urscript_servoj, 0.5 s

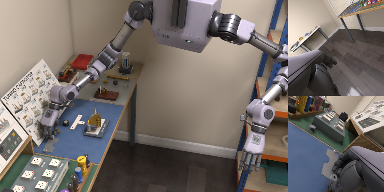R joints 6 29 72 43 -41 -20, 497 -484 18, 6 1 -100, 99 8 6, 23, tips 15 28 124, 22 66 125, 5 66 125, -11 40 66, -27 38 60. L joints -46 62 117 12 -31 51, 328 449 127, 0 0 -100, -100 0 0, 96, tips 15 12 123, 26 -105 124, 5 -106 125, -16 -106 122, -40 -102 103. Torso joints 555. Base. Camera 1492 469 1158, -76 -34 -56, -43 90 4
servoj([0.0972, 0.5072, 1.2628, 0.7440, -0.7157, -0.3501]) # right
rq_move(194) # right
set_thumb([0.015, 0.028, 0.124]) # right
set_index([0.022, 0.066, 0.125]) # right
set_middle([0.005, 0.066, 0.125]) # right
set_ring([-0.011, 0.040, 0.066]) # right
set_little([-0.027, 0.038, 0.060]) # right
servoj([-0.7979, 1.0789, 2.0489, 0.2156, -0.5486, 0.8906]) # left
rq_move(0) # left
set_thumb([0.015, 0.012, 0.123]) # left
set_index([0.026, -0.105, 0.124]) # left
set_middle([0.005, -0.106, 0.125]) # left
set_ring([-0.016, -0.106, 0.122]) # left
set_little([-0.040, -0.102, 0.103]) # left
set_torso([0.555])
set_base([0.000, 0.000, 0.0000])

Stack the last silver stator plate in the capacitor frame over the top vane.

servoj([0.0996, 0.5026, 1.2529, 0.7428, -0.7098, -0.3569]) # right
rq_move(216) # right
set_thumb([0.015, 0.031, 0.124]) # right
set_index([0.022, 0.062, 0.125]) # right
set_middle([0.005, 0.061, 0.125]) # right
set_ring([-0.011, 0.041, 0.066]) # right
servoj([-0.7990, 1.0804, 2.0487, 0.2149, -0.5474, 0.8928]) # left
set_base([0.000, 0.000, -0.0001])
